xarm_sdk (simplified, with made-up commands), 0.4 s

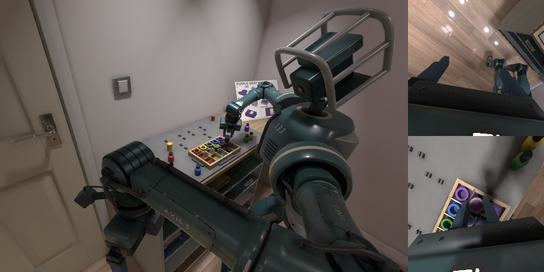R 315 -334 96, 8 -40 -91, -98 -20 0, 30. L 375 450 246, 0 0 -100, 0 -100 0, 110. Base. Camera 221 643 650, 20 -84 -51, -96 -28 8
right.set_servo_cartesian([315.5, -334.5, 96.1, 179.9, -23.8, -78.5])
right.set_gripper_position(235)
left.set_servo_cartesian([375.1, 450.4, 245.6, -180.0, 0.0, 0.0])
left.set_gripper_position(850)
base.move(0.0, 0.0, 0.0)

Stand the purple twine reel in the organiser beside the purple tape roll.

right.set_servo_cartesian([314.6, -334.2, 72.1, 179.8, -23.8, -78.5])
right.set_gripper_position(0)
